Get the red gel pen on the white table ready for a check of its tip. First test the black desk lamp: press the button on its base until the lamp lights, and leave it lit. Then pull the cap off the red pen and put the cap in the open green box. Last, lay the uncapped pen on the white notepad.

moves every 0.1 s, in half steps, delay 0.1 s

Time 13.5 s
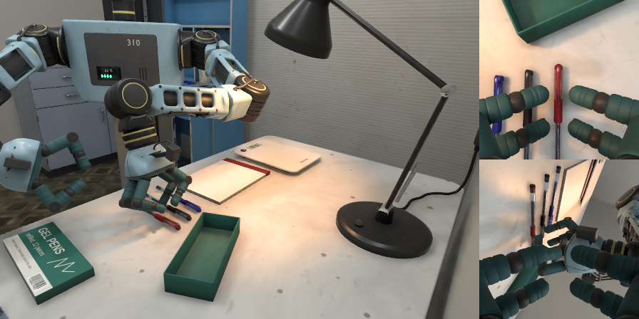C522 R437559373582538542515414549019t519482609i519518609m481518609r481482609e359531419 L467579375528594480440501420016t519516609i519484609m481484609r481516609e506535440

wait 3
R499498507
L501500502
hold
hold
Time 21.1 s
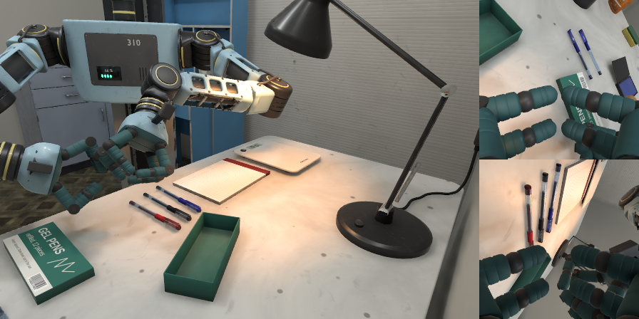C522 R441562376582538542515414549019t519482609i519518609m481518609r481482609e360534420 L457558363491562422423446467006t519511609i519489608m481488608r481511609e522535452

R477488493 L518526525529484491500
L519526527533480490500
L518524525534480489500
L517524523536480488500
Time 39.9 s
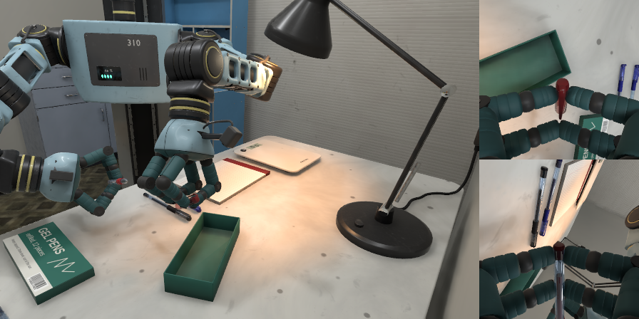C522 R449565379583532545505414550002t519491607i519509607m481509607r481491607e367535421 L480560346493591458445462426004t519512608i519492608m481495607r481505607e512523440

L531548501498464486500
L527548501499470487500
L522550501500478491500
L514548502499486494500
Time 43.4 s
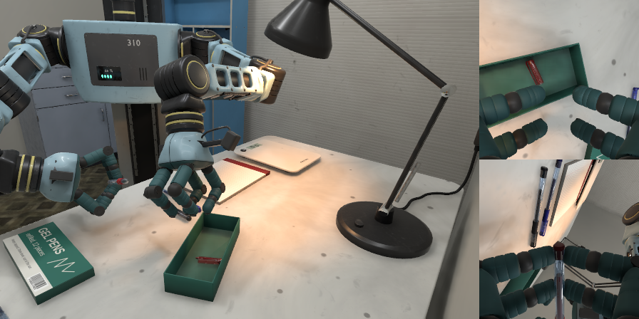C522 R449565379583532545505414550002t519491607i519509607m481509607r481491607e367535421 L483564350509587452452461421022t519519609i519481609m481481609r481519609e515525442

L442456541490546502500
L441462540489546500500
L437466539487546501500
L432472539487546501500
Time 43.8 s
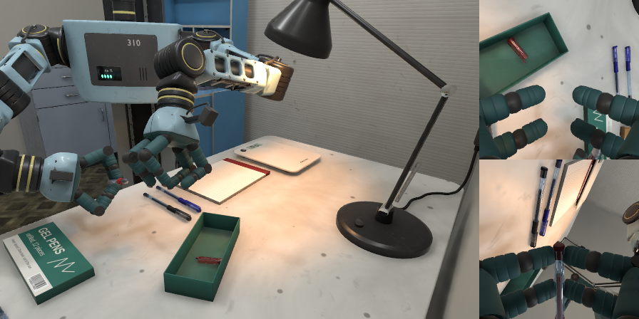C522 R449565379583532545505414550002t519491607i519509607m481509607r481491607e367535421 L473557357495583445434456439022t519519609i519481609m481481609r481519609e521524446

L428482535490544502500
L425496527490540502500
L433512517492532501500
L445526505495522502500
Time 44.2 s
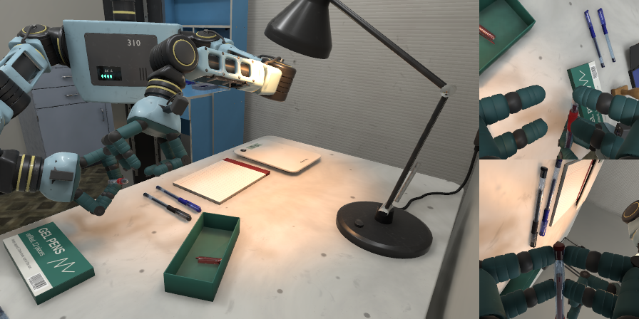C522 R449565379583532545505414550002t519491607i519509607m481509607r481491607e367535421 L460554362481580443421453461022t519519609i519481609m481481609r481519609e522524448

L462530498498512501500
L473528494498506501500
L483520497
hold
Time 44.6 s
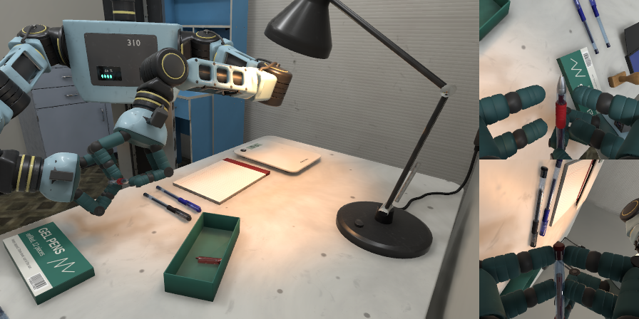C522 R449565379583532545505414550002t519491607i519509607m481509607r481491607e367535421 L453559361476579443419452468022t519519609i519481609m481481609r481519609e520527447

L497504499
hold
hold
L499498503
hold
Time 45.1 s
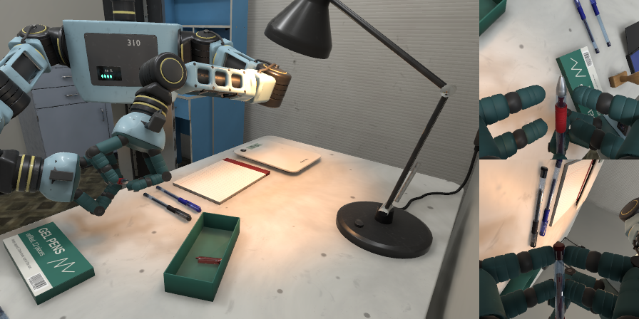C522 R448565379583532545505414550002t519491607i519509607m481509607r481491607e367535421 L453560361476578443419451468022t519519609i519481609m481481609r481519609e519528446

L499496503498502496500
L496496502498504495500
hold
hold
hold
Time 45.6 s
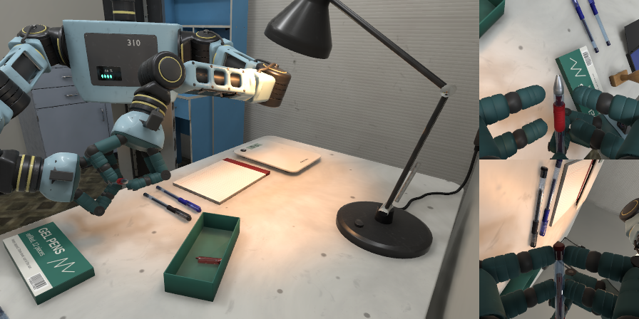C522 R448565379583532545505414550002t519491607i519509607m481509607r481491607e367535421 L453560361477578443417453470022t519519609i519481609m481481609r481519609e519527446

Rm500490492r500510492 Lt500495501i500505500m500504501r500495500
hold
Lt500495500i500505500m500505500r500495500
Lt500495500i500505500m500505500r500495500
Lt500494500i500505500m500505500r500495500
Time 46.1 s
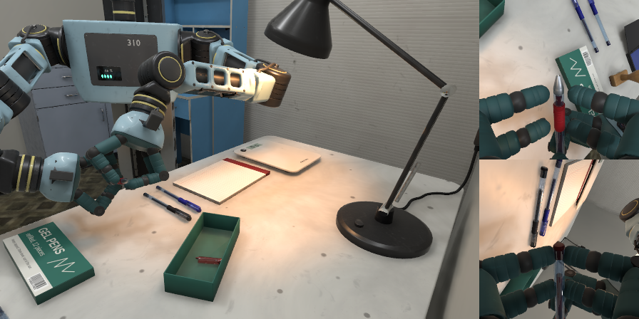C522 R449565379583532545505414550002t519491607i519509607m481509607r481491607e367535421 L453560361477578442417453470013t519514610i519485609m481485609r481515609e519527446

Lt500495500i500505500m500505500r500495500
Lt500495500i500505500m500505500r500500499
Lt500499498i500502498m500502498r500498498
Lt500498497i500504496m500504496r500495496
Lt500497496i500505495r500494496
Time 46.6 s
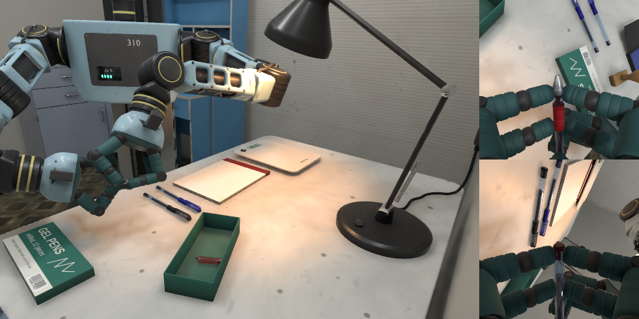C522 R448565379583532545505414550002t519491607i519509607m481509607r481491607e367535421 L453560361477578443417453470004t519509610i519489610m481489610r481512609e519527446

hold
Lt500497498i500504497r500495497
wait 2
Rt500503498i500495497m500495496r500505496
Rt500500501i500501500m500499500r500500499
Rt500498500i500502500m500502500r500498500
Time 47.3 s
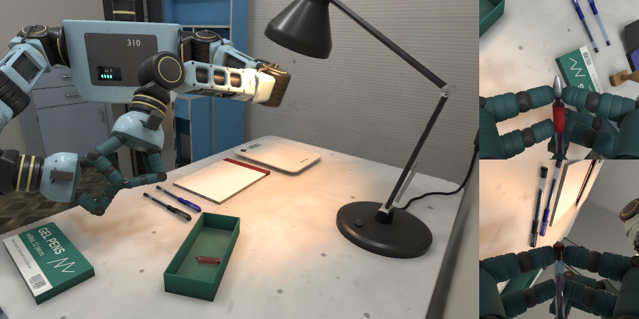C522 R449565379583532545505414551003t519491607i519509607m481509607r481491607e367535421 L453560361477578443417453470004t519509608i519489609m481489608r481511608e519527446

Rt500496500i500504500m500504500r500496500
Rt500489499i500510500m500510500r500489500
Rt500483502i500517502m500517502r500482502
Rt500487503i500513503m500513503r500486503
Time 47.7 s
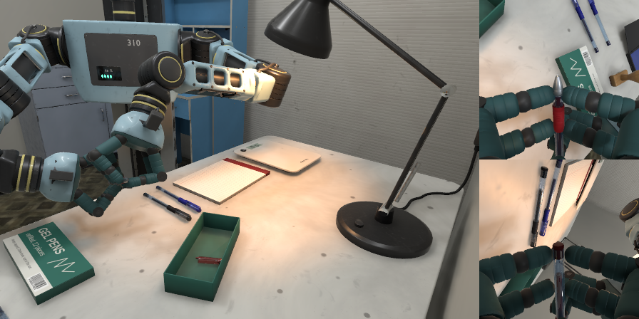C522 R448565379583532545505414551012t519486608i519514608m481514608r481487608e367535421 L453560361477578443417453470004t519509608i519489608m481489608r481511608e519527446

Rt500493502i500508502m500508502r500492502
Rt500499501
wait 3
R492496501
R481492497
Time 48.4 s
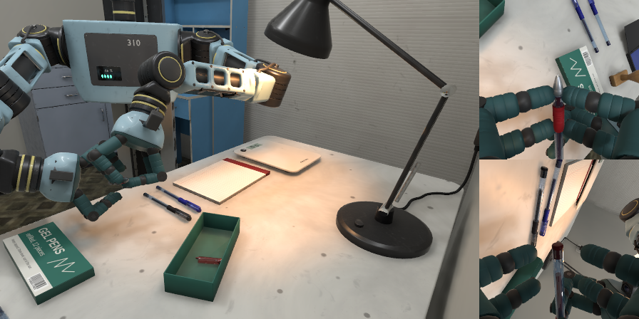C522 R448565379583532545505414550036t519474611i519526610m481526610r481474610e367535421 L453560361477578442417453470004t519509608i519489608m481489609r481511608e519527446

R463482495 L509504509
R442472498 L526512523
R429466503e426500496 L549522546503502497500
R430466510 L565528572510506493500
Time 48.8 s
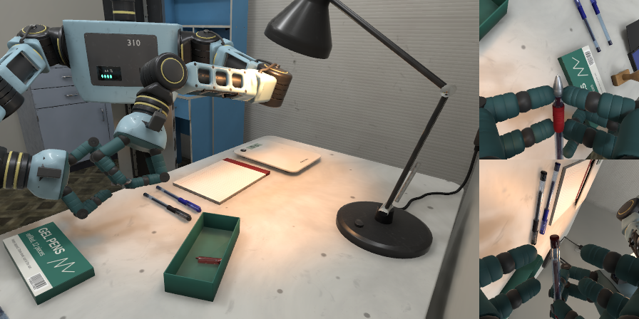C522 R443563378583532545506414551036t519474611i519526610m481526610r481474610e362535421 L454561362477578442417453470004t519509608i519489608m481489609r481511608e521528448

R442470513 L573532590518512487500
R456476513 L573532594528516483500
R469482509 L568530592534520478500
L562528588538522476500
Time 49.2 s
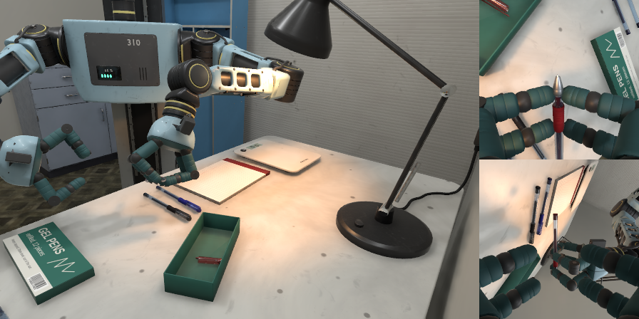C522 R433558379584532545506414551036t519474611i519526610m481526610r481474610e349535421 L466566376479584450413461471004t519509608i519489608m481489609r481511608e531526459

L556526586539522476500
L554524585539522476500
L555524587539522476500
L558528590539522476500
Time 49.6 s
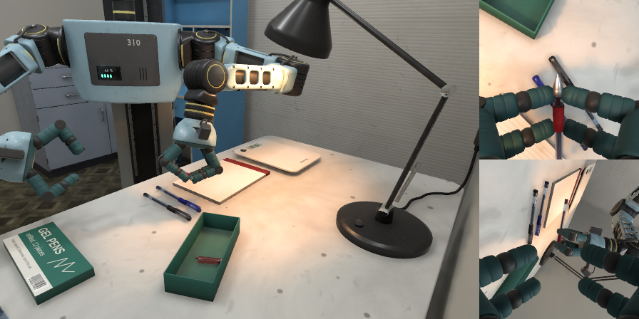C522 R431557379583532545506414550036t519474611i519526610m481526610r481474610e347535422 L477571391486595472405479476004t519509608i519489608m481489609r481511608e535523464

L555530589537520479500
L551532584533516481500
L544534572524512485500
L532536556516508491500
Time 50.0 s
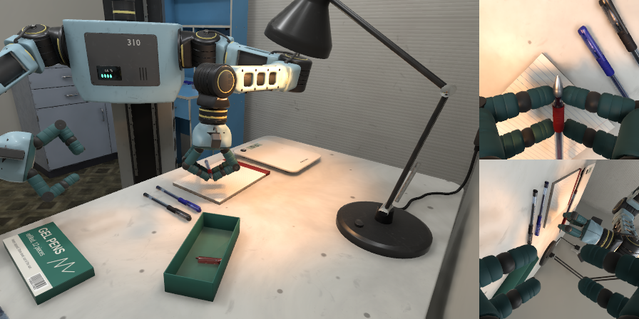C522 R431557380583532545505414550036t519474611i519526610m481526610r481474610e347535422 L486576404495599490402494484004t519509608i519489608m481489609r481511608e538522469

L521532537
L511526519
L504520509
L500512504
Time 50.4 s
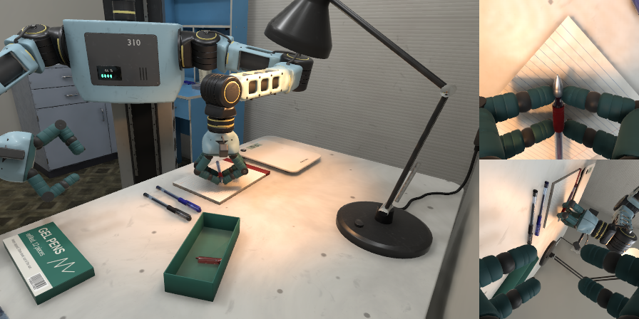C522 R431557380583532545505414550036t519474611i519526610m481526610r481474610e348535422 L492582414500600499401500488004t519509608i519489608m481489609r481511608e539522474

L499506503t500498499i500504498m500505497r500496498
hold
hold
hold
